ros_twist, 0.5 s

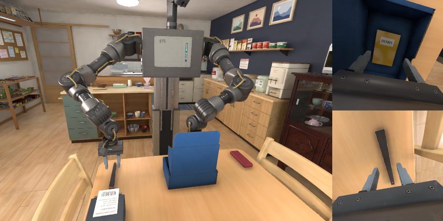R 411 -336 769, 0 1 -100, 6 -100 -1, 46. L 452 40 793, 1 -11 -99, -100 -3 -1, 84. Base. Camera 1139 -186 1290, -94 14 -31, 14 99 2

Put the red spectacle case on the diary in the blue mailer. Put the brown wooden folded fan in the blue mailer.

right_twist: {linear: {x: 0.000, y: 0.000, z: 0.000}, angular: {x: 0.00, y: 0.00, z: 0.00}}
right_gripper: {position: 0.046}
left_twist: {linear: {x: -0.087, y: 0.110, z: 0.049}, angular: {x: 0.03, y: 0.04, z: 0.59}}
left_gripper: {position: 0.084}
cmd_vel: {linear: {x: 0.000, y: 0.000}, angular: {z: 0.000}}
